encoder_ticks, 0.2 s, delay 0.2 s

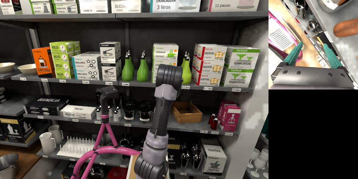R joints -58 12 26 138 15 14 100, 244 341 10, -11 35 -93, 64 74 20, 76. Camera 213 -615 741, -13 92 -38, 99 14 0
1387,2189,2341,3620,2221,2204,3190,76

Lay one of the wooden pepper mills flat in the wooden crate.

1728,2237,2595,3592,2517,2268,2789,76
